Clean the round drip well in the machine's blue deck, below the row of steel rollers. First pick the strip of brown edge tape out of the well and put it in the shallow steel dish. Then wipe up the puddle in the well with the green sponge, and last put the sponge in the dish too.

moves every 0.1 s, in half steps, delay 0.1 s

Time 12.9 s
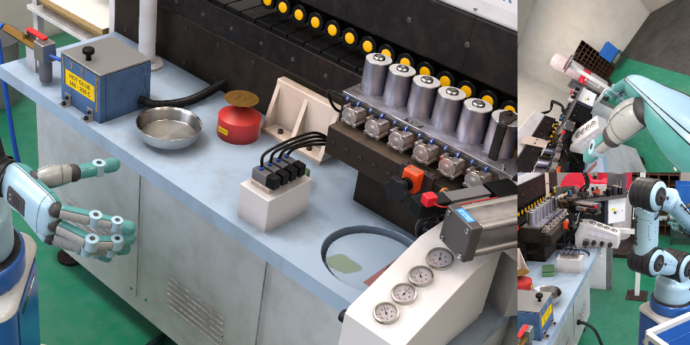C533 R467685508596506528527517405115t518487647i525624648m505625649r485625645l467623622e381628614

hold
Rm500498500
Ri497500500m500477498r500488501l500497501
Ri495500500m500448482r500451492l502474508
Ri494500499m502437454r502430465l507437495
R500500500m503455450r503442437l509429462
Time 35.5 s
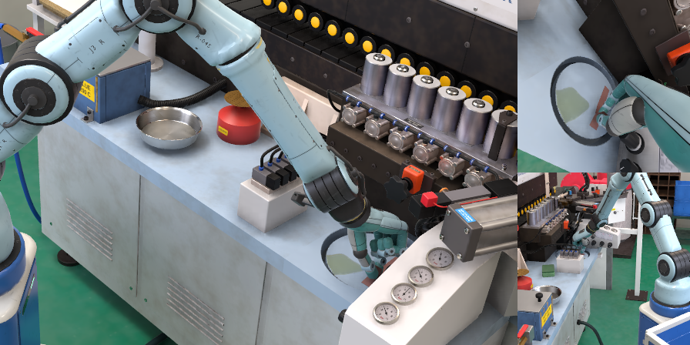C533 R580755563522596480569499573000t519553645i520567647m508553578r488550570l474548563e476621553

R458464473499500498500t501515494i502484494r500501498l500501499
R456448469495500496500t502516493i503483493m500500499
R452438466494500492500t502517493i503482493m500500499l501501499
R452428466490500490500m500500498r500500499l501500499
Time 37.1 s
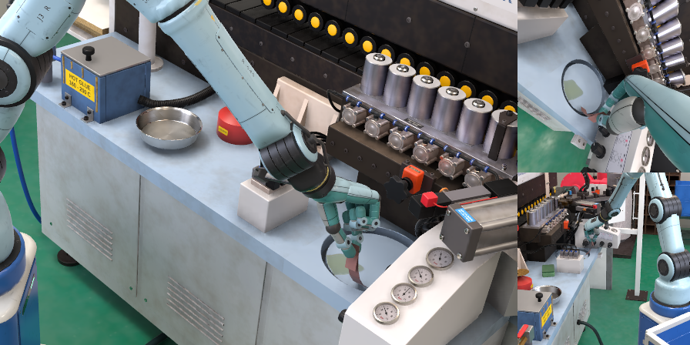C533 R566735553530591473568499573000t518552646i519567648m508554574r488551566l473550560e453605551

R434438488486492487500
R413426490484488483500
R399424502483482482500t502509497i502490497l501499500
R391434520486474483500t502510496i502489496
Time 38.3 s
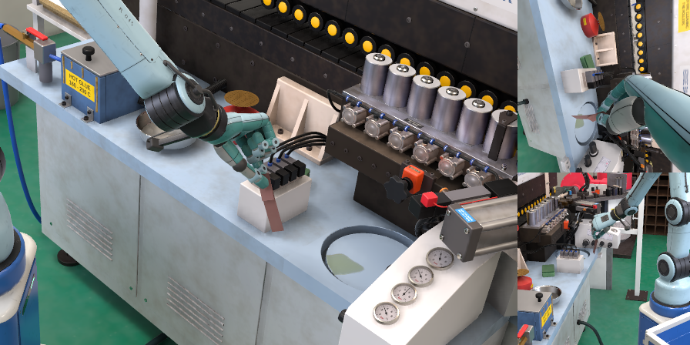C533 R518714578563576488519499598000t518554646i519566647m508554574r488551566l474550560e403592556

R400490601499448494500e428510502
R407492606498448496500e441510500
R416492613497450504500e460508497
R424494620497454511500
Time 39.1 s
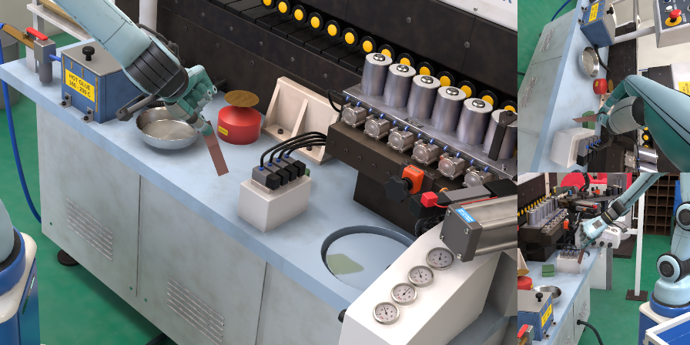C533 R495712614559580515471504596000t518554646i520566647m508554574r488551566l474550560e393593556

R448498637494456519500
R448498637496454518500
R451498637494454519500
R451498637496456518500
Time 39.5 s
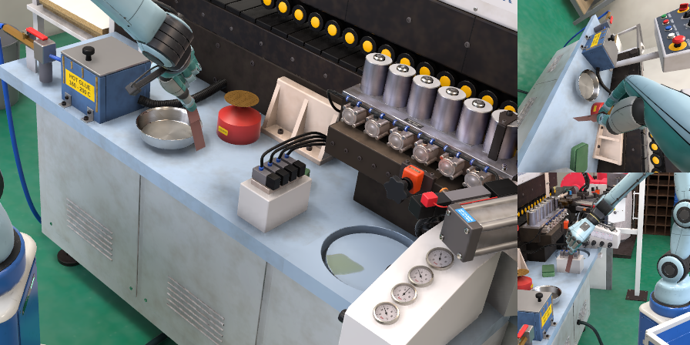C533 R487712636547585524449503586000t518554646i520566647m508554574r488551566l474550560e402593559

R451500637496456518500
R451504633495460516500
R456510617496470514500
R463516597
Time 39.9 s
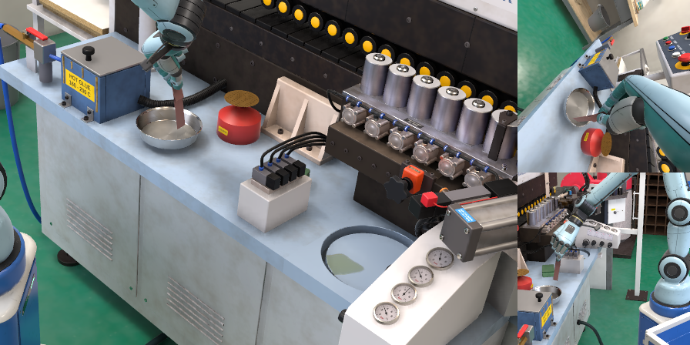C533 R479712657534589530432501573000t518554646i520566647m508554574r488551566l474550560e412594569

R469520582500492504500
R473526571
R478540560
R482554543
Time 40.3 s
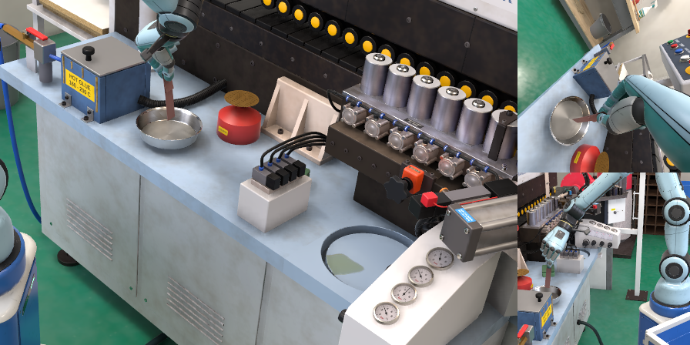C533 R474717670531590530429501571000t518554646i520566647m508554574r488551566l474550560e417596575

R494570526
R505578509
R517582498
R525582491t503514494i502484494
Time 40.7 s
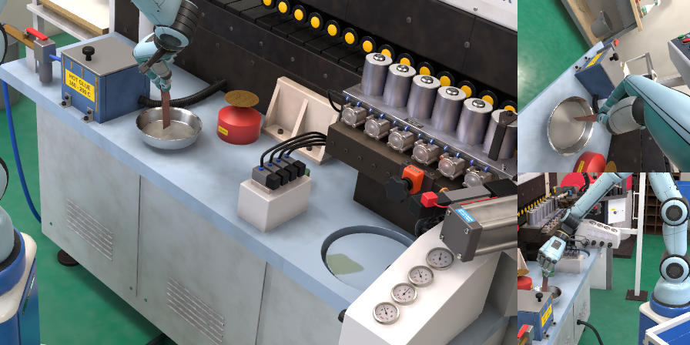C533 R474729672531590531429500571000t518554646i520567648m508554574r488551566l474550560e423599582

R530578488t503507497i501492497m500500499l500501500
R534572486t502506498
R532560487i501492497
R526548489m500500501l501500500
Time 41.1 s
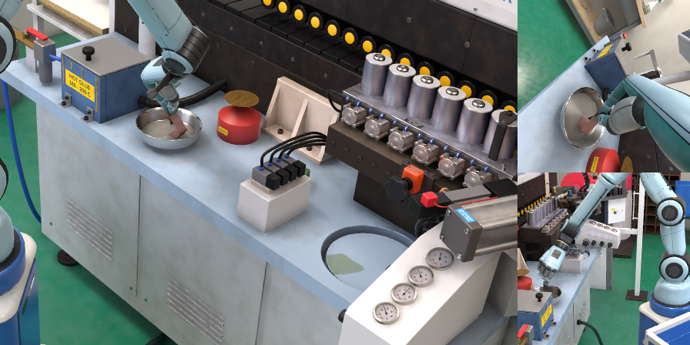C533 R479740670531590531429500571000t518552646i519567648m508554574r488551566l473550560e432604587

R518530491
hold
R504506498
hold
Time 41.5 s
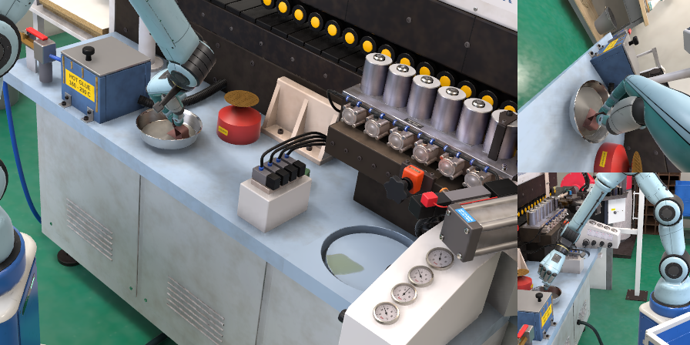C533 R481744669531590531429500571000t518552646i519567648m508554574r488551566l474550560e435606589

hold
hold
R494482506
R485462510
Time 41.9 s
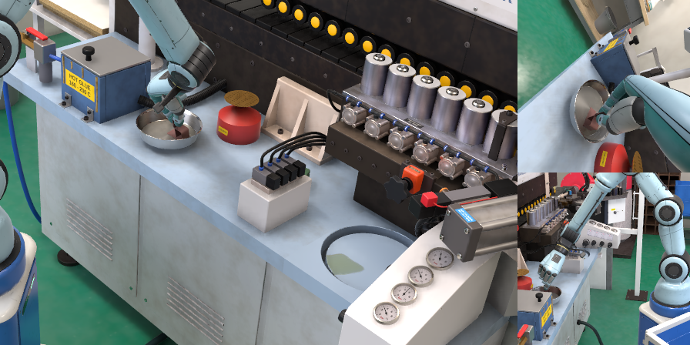C533 R481743670531590531429500571000t518552646i519567648m508554574r488551566l474550560e435606589

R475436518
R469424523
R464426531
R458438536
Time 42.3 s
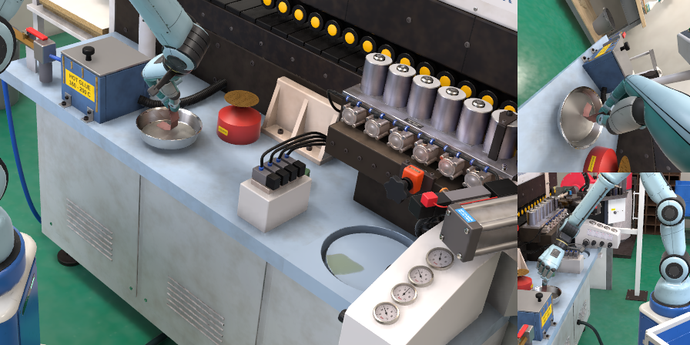C533 R477733673531590531429500571000t518552646i519567648m508554574r488551566l474550560e427601585

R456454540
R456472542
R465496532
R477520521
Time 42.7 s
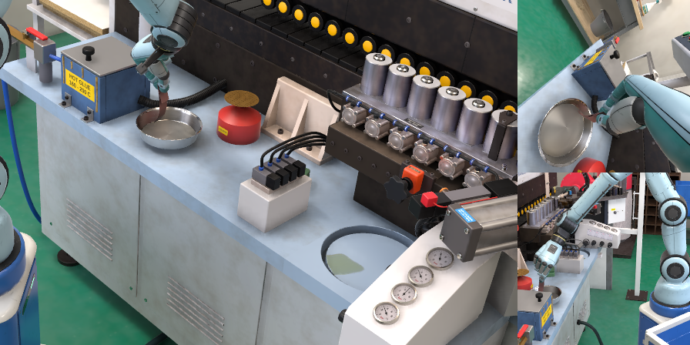C533 R470727679531590530429500571000t518552646i519567648m508554574r488551566l474550560e422600585

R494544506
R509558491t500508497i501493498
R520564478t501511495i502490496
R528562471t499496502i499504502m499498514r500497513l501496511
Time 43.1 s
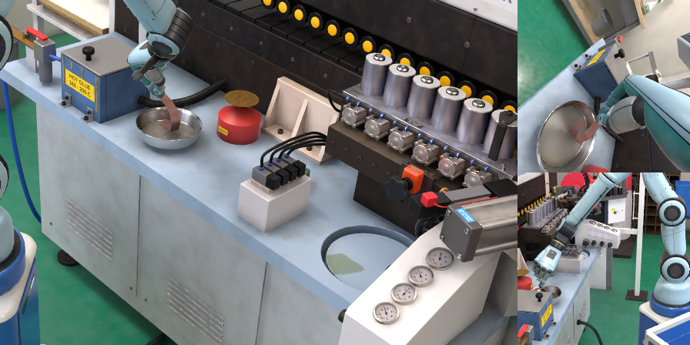C533 R471736678531590531429500571000t519554646i520566648m508554575r488551566l474550560e426602589

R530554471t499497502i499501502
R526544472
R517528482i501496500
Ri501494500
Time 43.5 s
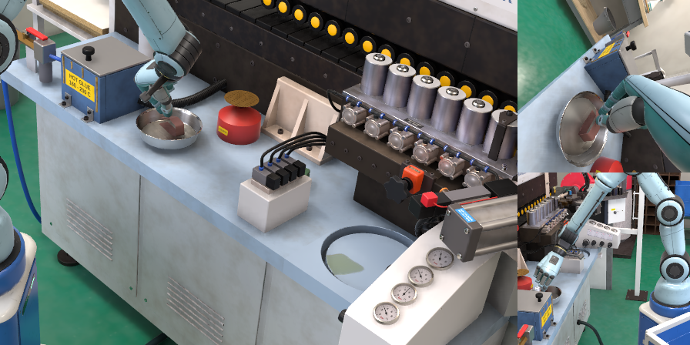C533 R475743675531590531429500571000t518550648i519567650m507552588r488548579l475546571e431605591

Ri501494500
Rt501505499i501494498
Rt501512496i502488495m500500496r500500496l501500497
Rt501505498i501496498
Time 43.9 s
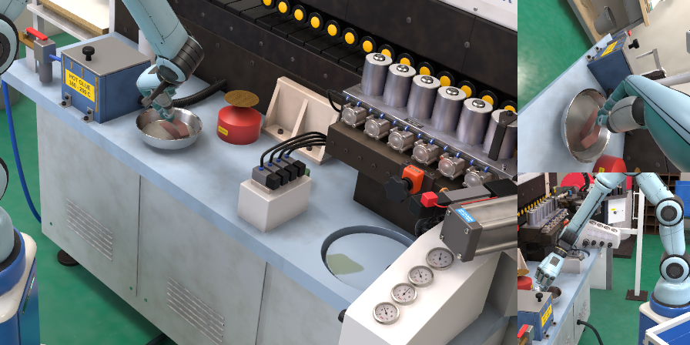C533 R475744674531590531429500571000t518550648i520564650m507552587r488548578l475546570e432606591

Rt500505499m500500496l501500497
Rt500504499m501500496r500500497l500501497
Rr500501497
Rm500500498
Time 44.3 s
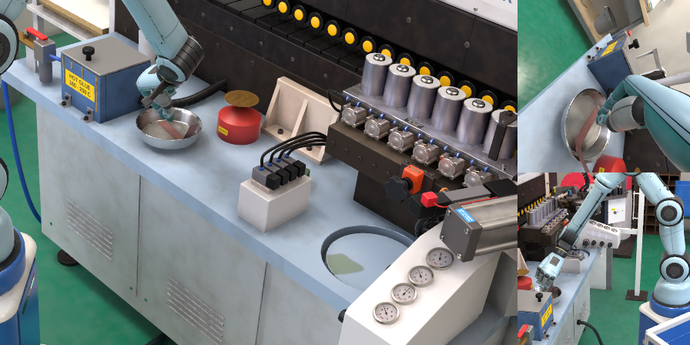C533 R475744674531590531429500571000t518551648i520564650m508552582r488548573l475547566e432606591

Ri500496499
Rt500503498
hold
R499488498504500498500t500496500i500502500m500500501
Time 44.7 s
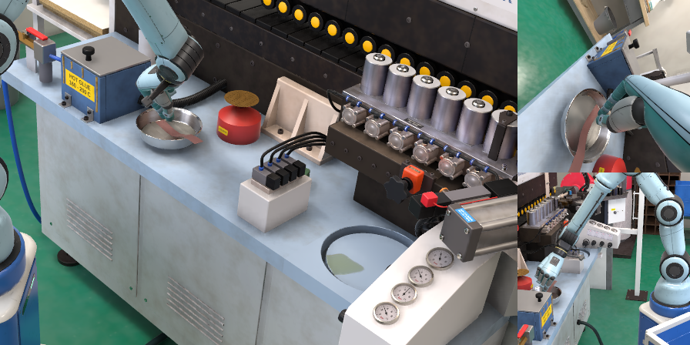C533 R475743674531590531429500571000t517550648i519564650m507552581r488549572l475547566e432606591

R500472496504502495500t500478502i499520502m500500503r500500502l500500502
R502452492509504491500t500461501i498536500m500498505r500498504l500499505
R507438487513506486500t501467500i499529500m500499505r500498504
R516436480516514483500t500477498i499522498m500500503r500500502
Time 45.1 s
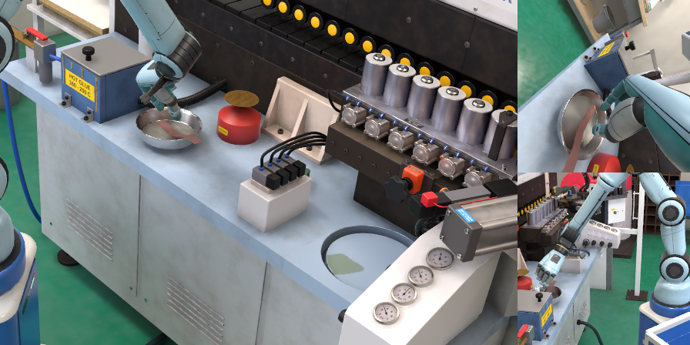C533 R476737674535587534430500572039t517517649i518595651m507551586r488547576l474546570e428603586

R527446474515524478500i500509499m500501502r500500502
R540462469515532476500r500501502
R551474464514536475500t500499500
R558480460514538475500
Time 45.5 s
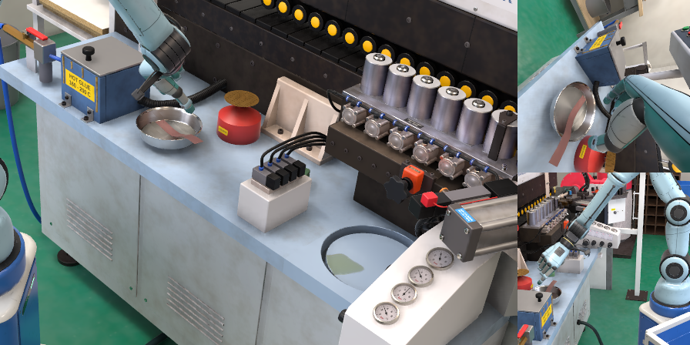C533 R482730669550579535442501581053t517507648i518604650m507552588r488548578l474546571e420601578

R560482459514540475500
R560486459514540475500
R561490461512540475500
R562496460510540476500
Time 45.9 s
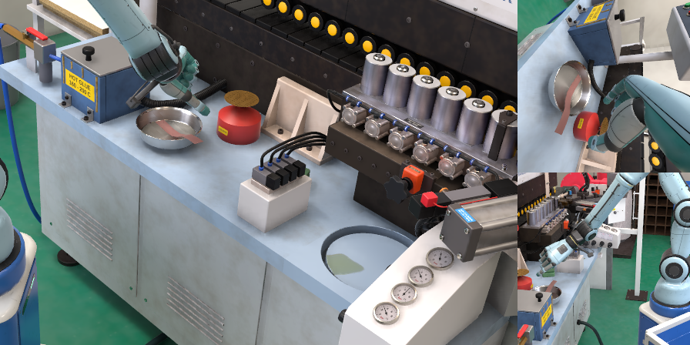C533 R494727662568568526463501593053t517507648i518604650m507552588r488548579l475546571e414603573

R564500463508542482500
R567506464505544488500
R571510467502546495500
R572516468500548500500
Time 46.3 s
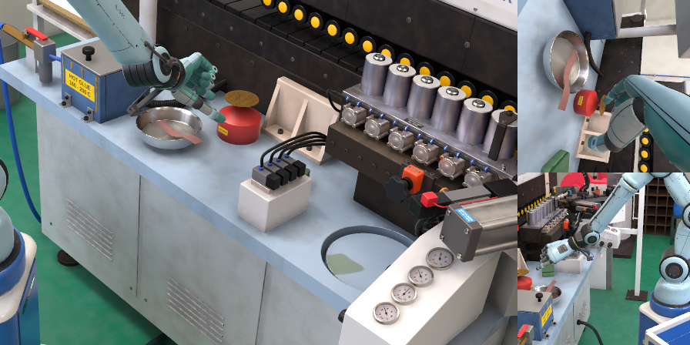C533 R504727657576563513483499599053t517507648i518604650m507552588r488548579l475546571e412608571

R573522470499548503500
R573526470500548504500
R573528472500548504500
R573530472500550504500
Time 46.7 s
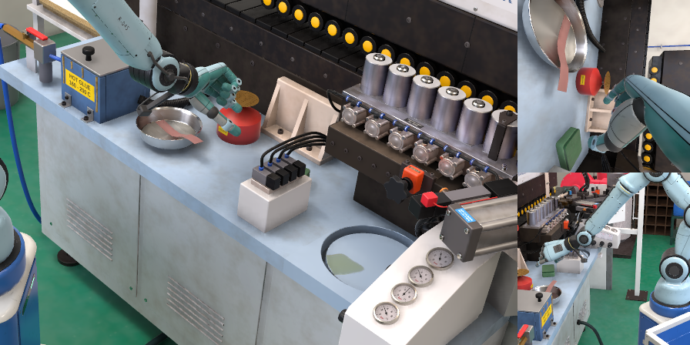C533 R517732650575566491512499599053t517507648i518604650m507552588r488548579l475546571e416612574

R573534472500550504500
R573542472499544503500
R575550471498536501500
R569554472497528499500
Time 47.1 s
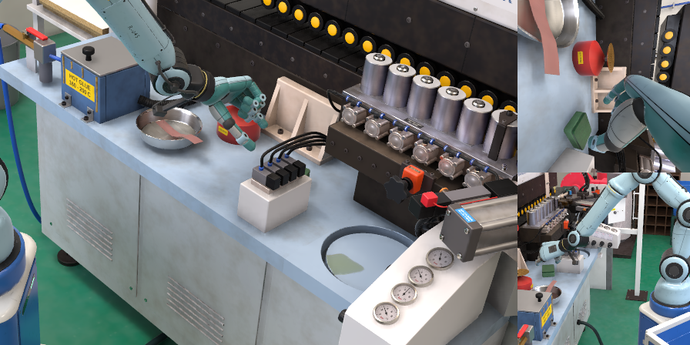C533 R528738645569568475535500594053t517507648i518604650m507552588r488548579l475546571e425614582

R557552476497522499500
R541538483499514498500
hold
hold
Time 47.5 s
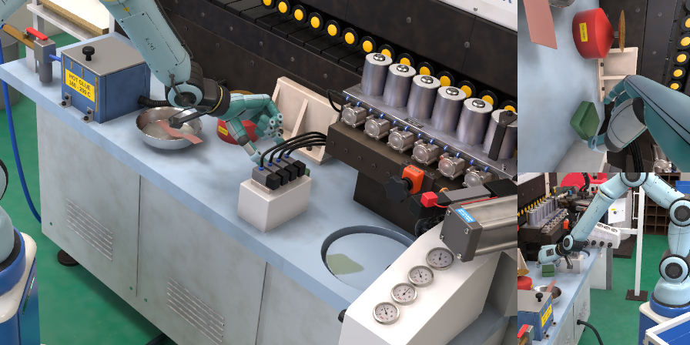C533 R534744642567567469542500591053t517507648i518604650m507552588r488548579l475546571e433618587

hold
R502502499
hold
hold
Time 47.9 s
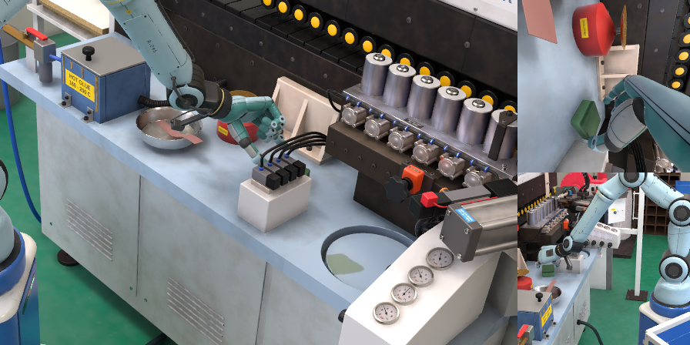C533 R535744642567567469542500591053t517507648i518604650m507552588r488548579l475546571e433618587

R507508496
R518522491
R525532487
R523538488
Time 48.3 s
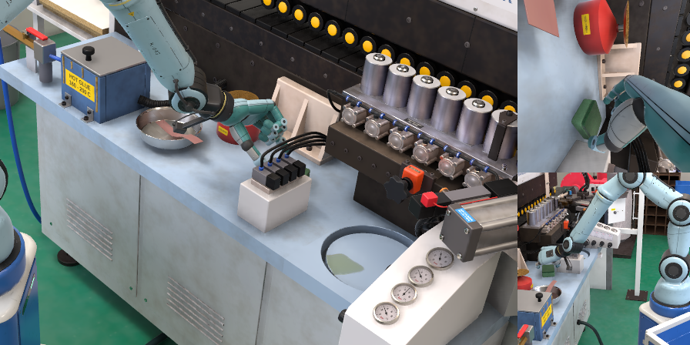C533 R537748641567567469542500591053t517507648i518604650m507552588r488548579l475546571e435620588

R519538490
R512538493
R508532494
hold
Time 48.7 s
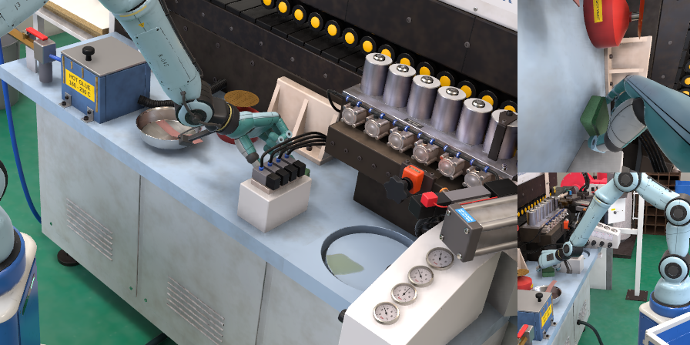C533 R540753640567567469542500591053t518507648i518604650m507552588r488548579l475546571e439624590

hold
hold
hold
R500500500
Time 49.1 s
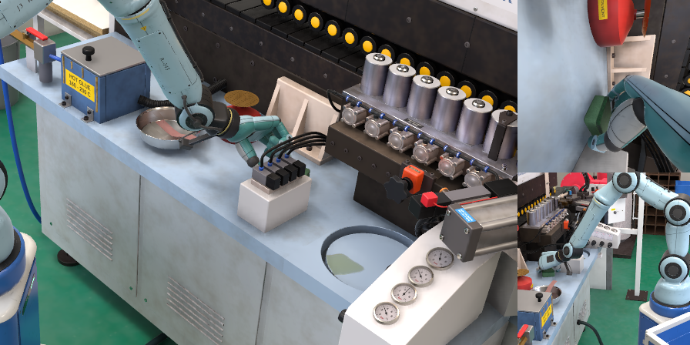C533 R540754640567567469542500591053t518508648i518604650m507552588r488548579l475546571e440624590

Rt500501500i500501499
Rt500505500i500498499
Rt500508500i500494500
Rt500510500i500491500
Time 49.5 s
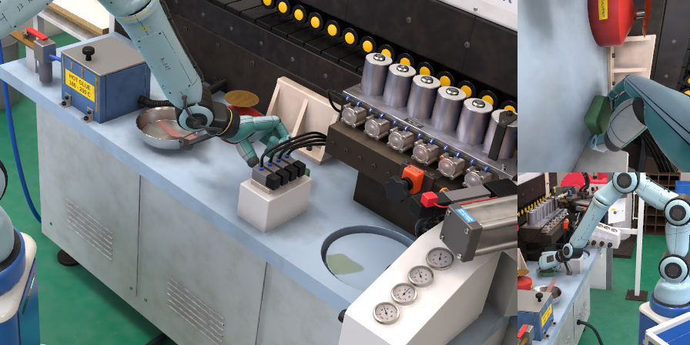C533 R540754640567567469542500591045t518514648i518600649m507552588r488548579l475546571e440624590

Rt500511500i500490500
Rt500510500i500489500
Rt500509500i500488500
Rt501506499i501492499m500500499r500500499
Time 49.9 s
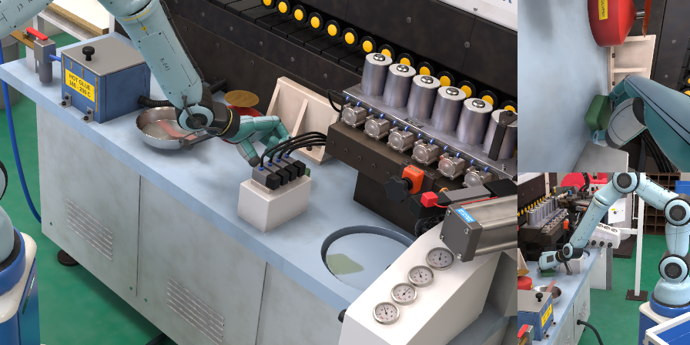C533 R540754640567567469542500591033t518521648i518591649m507552588r488548579l475546571e440624590

Rt501519496i502481496m500500497r500500497l501501497
Rt502530493i503471493m500500496r500500496
Rt502529493i503472493m500500496l501501497
Rt502524494i503477494m500500496r500500497l500500497
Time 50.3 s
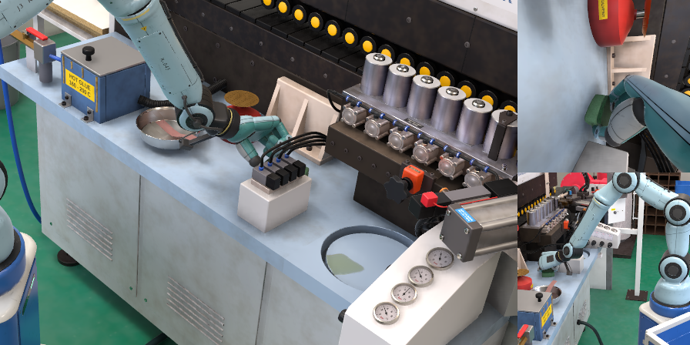C533 R540754640567567469542500591011t519536646i519577647m507552583r489548575l475548567e440624590

Rt501515496i502485496m500500496r500500497l500500497
Rt501509498i501491498m500500496r500500497
Rt500505499i500495499m500500496r500501497l500501497
Rt500503500i500497500m500500496r499501497
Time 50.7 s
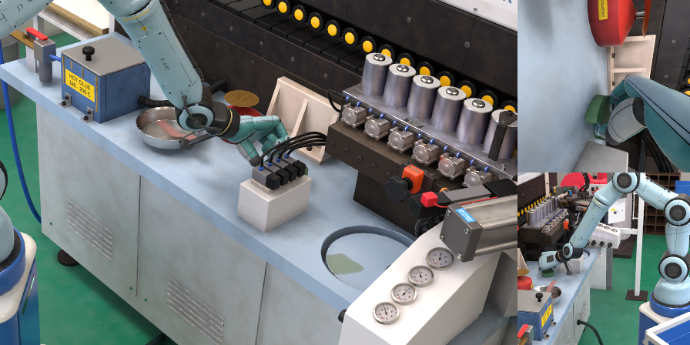C533 R540754640567567469542500591015t518533647i518579648m508552578r489548571l475548564e440624590

Rt500502500i500497500m500501497r499501497l500501497
Rt500502500i500497500m500501499r499501498l500501499
Ri500497500m500501502r500501500l500500501
Rt500504500m500500504r500500503l501499503
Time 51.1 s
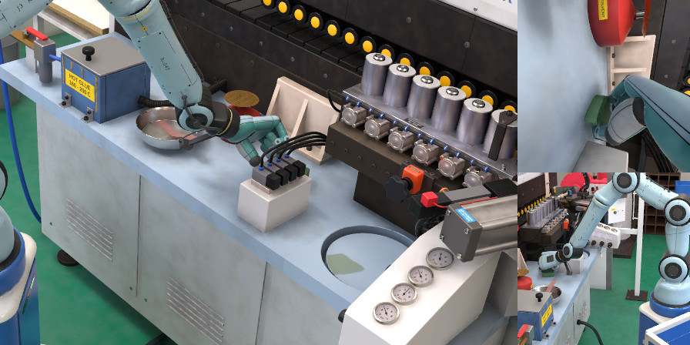C533 R540754640567567469542500591022t517528648i517583649m508553577r488549569l474549562e440624590

Rt501504499i501496499m500499505r500500504l501499504
Rm500499505r500499504l501499503
Ri501495499m500500504r500499503l500499503
R496494502t500505499m500500504r500499503
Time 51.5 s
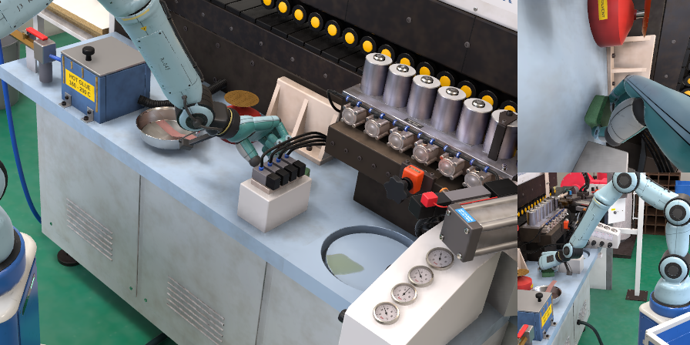C533 R540754640567567469542500591025t518526648i518586650m508552583r488548574l475547567e440624590

R491480505l500500502
R481462510m500500502r500500502
R469442514m500500502l501500501
R453428514500496500500i500495500
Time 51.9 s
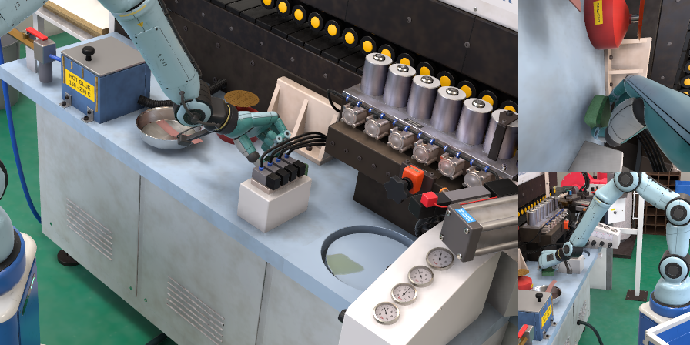C533 R537749641568567469542500591025t518526648i518586650m508551586r488548576l474547569e437621589

R432418509500492500500r500500501l500499501
R413418494500488500500
R399428468500486500500l500500501
R393444440500484500500
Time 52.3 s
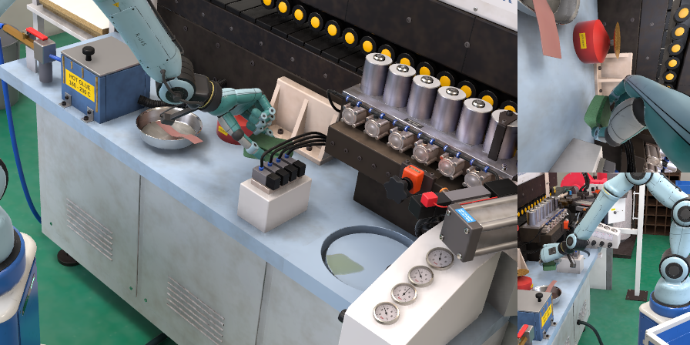C533 R523736640570566473536500593026t518526648i517587650m508551586r488548577l474546570e424613581

R390462414499484503500
R391476398499484503500e379484388
R393484389499486503500
R397486385500486500500
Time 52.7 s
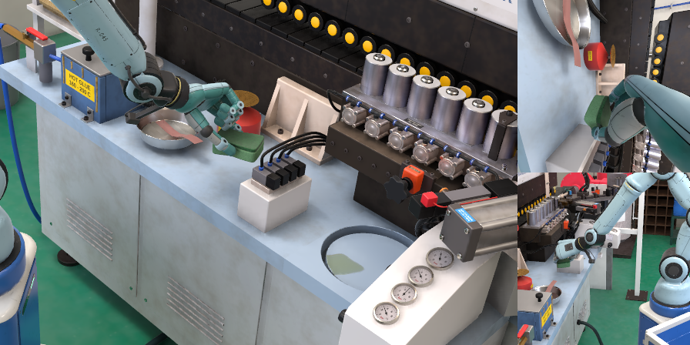C533 R506731625572567480527500596026t518526648i517587650m508551586r488548577l474547570e405609564

R406488380500486500500
R426490379498486501500e383496429
R460494383499488503500
R490498392497490504500
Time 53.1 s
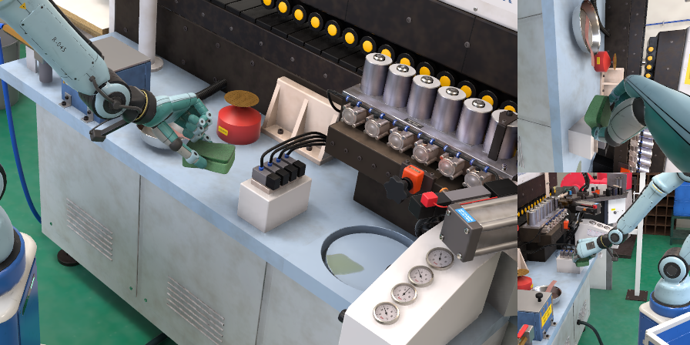C533 R496729607574566486519499598026t518526648i517587650m508551586r488548577l474547570e386608551

R517502396497492504500
R548504395499492503500
R573506391499492503500
R589508386499492503500
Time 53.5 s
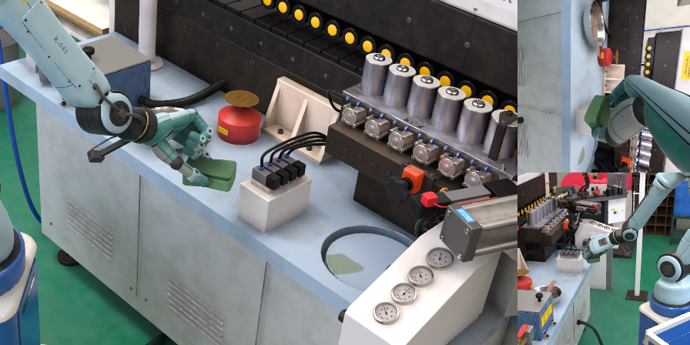C533 R501729593574567489515499599026t518526648i517587650m508551586r488548577l474547570e391603555

R601510387498492501500
R611514393498492501500
R621518408498492501500
R627526432
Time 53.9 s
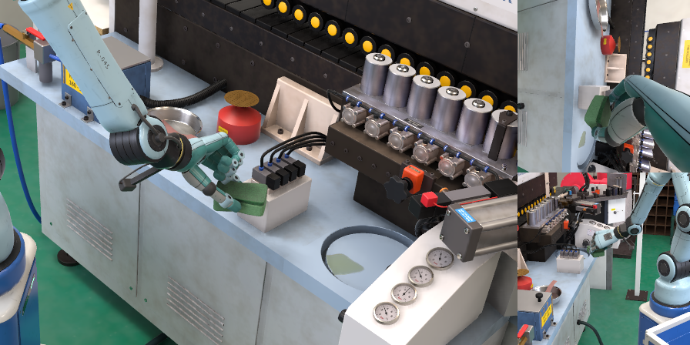C533 R518731577574567493509500600026t518526648i517587650m508551586r488548577l474547570e411602555

R632532459
R633538485
R634542505
R634544517
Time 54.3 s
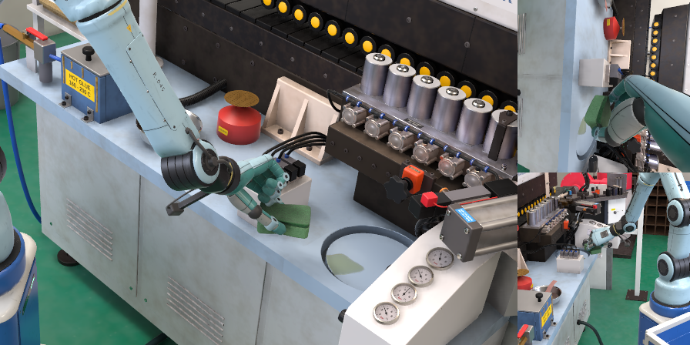C533 R542737572573568494508500600026t518526648i517587650m508551586r488548577l474547570e433607552

R633544524
R627544529
R619542536
R606540541501500497500
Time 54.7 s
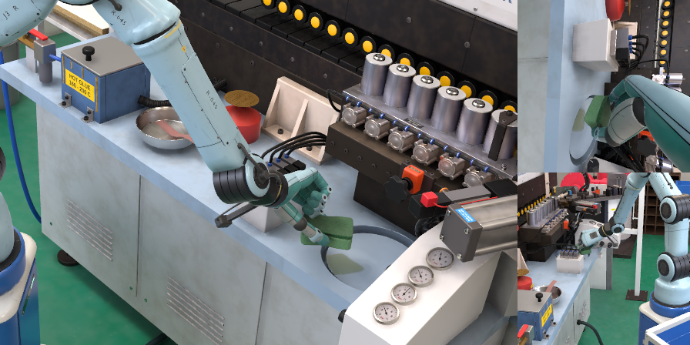C533 R560743576573568493509500600026t518526648i517587650m508551586r488548577l474547570e452615553

R595538546
R588536550
R579538550
R563540541
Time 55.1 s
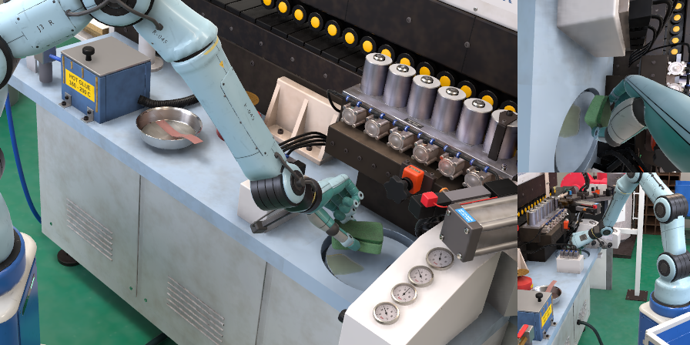C533 R576750584574567494508500600026t518526648i517587650m508551586r488548577l474547570e464623556

R544544531
R526540518
R512534509
hold
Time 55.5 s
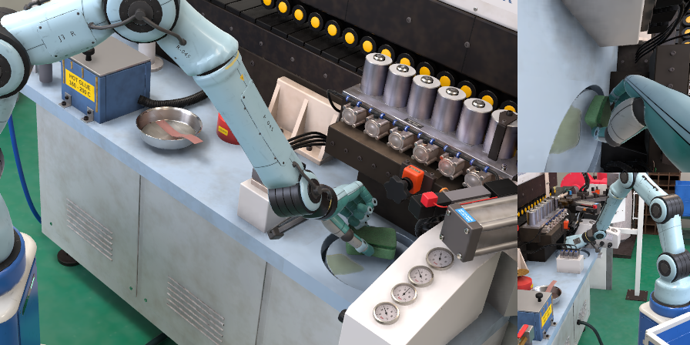C533 R581756587574567494509500600026t518526648i517587650m508551586r488548577l474547570e471629558

hold
Ri501493499
hold
hold
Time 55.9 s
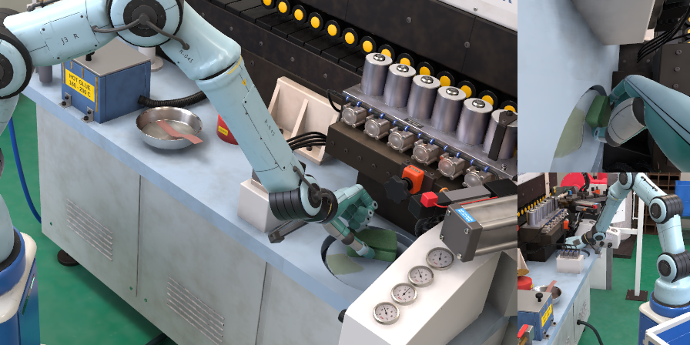C533 R581757587574567494509500600026t517526648i517587650m508551586r488548577l474547570e472630558

R486502499
R473502496
R458500486
R451500476
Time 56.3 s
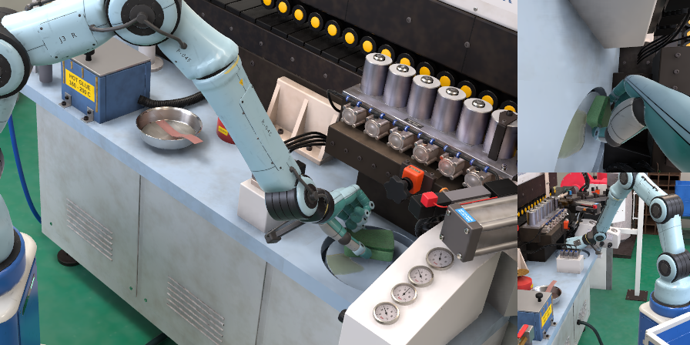C533 R578757587574567494509500600026t517526648i517587650m508551586r488548577l474547570e470629558

R450498461500492500500t501505500
R456500451500484500500
R470500444500472500500
R484502441500464500500
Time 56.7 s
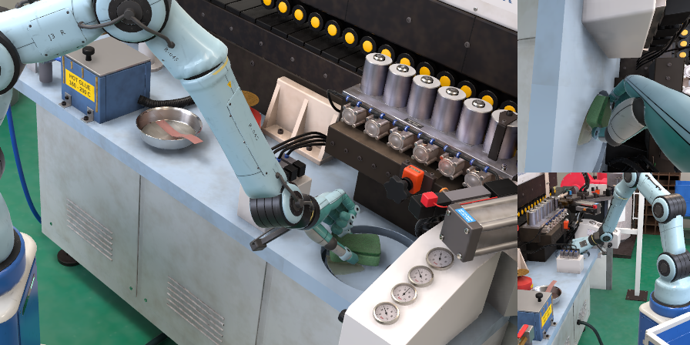C533 R570757579575566501499500600027t517525649i517587650m508551586r488548577l474547570e467627553

R498502437500458500500
R511500435501458502500
R524502444499466503500
R535502456499478503500
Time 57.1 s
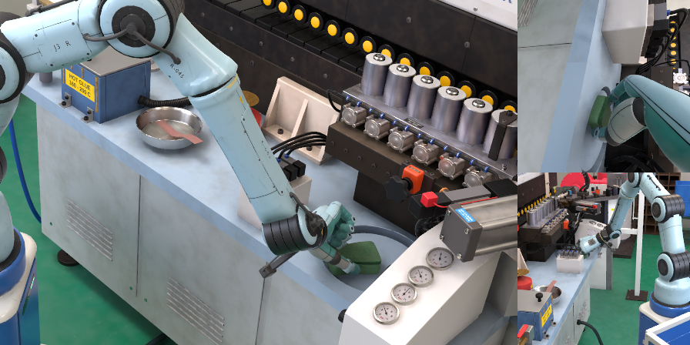C533 R571757572573566515480500598027t517525649i518587650m508551586r488548577l474547570e472630544

R526502489498494501500
R509500520500508500500
R496498543500524500500
R490500553500534500500
